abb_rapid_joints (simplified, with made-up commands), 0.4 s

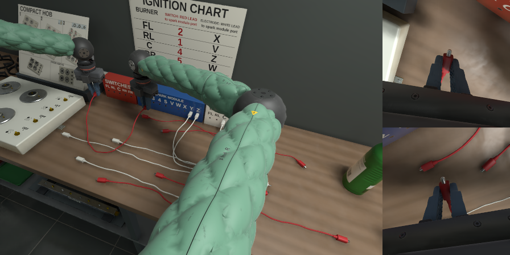R joints 86 16 -95 80 -93 83 -104, 863 69 106, 0 -1 -100, -21 -98 1, 14. L joints 103 45 -120 89 99 -68 52, 870 333 107, 1 0 -100, 20 -98 0, 14. Torso joints 846. Base. Camera 231 -292 663, 71 16 -69, 29 -96 7
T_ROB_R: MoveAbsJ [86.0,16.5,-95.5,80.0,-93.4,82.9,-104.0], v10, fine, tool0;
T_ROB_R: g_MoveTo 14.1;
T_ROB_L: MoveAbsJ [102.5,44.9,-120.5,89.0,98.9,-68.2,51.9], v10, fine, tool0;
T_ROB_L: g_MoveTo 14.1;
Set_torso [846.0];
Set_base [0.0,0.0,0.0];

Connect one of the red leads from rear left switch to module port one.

T_ROB_R: MoveAbsJ [84.1,4.4,-95.5,60.9,-93.4,81.3,-119.7], v300, fine, tool0;
T_ROB_R: g_MoveTo 0.0;
T_ROB_L: MoveAbsJ [98.1,39.2,-118.6,78.6,100.4,-67.3,34.9], v200, fine, tool0;
T_ROB_L: g_MoveTo 0.1;
Set_torso [845.0];
Set_base [0.0,-0.1,0.0];
